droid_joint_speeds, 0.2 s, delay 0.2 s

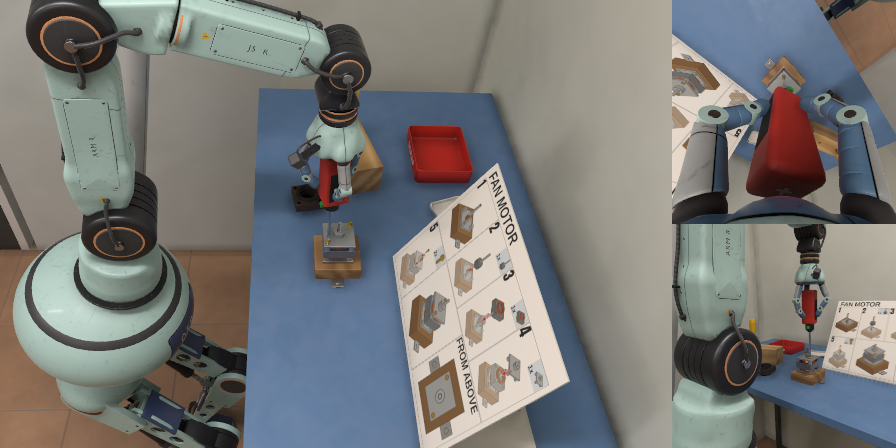R joints -17 -14 113 -2 70 -98, 309 91 241, 1 2 -100, -42 91 2, 40, tips 0 -26 144, 26 14 146, -26 13 146. Torso joints 198. Base. Camera 356 -683 998, -3 67 -74, 99 12 7

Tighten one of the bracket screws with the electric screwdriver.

[0.00, 0.01, 0.01, 0.00, -0.02, 0.00, 0.82, 0.000, 0.000, 0.000, 0.000, 0.000, 0.000, 0.000, 0.000, 0.000, 0.000, 0.000, 0.000, 0.00]
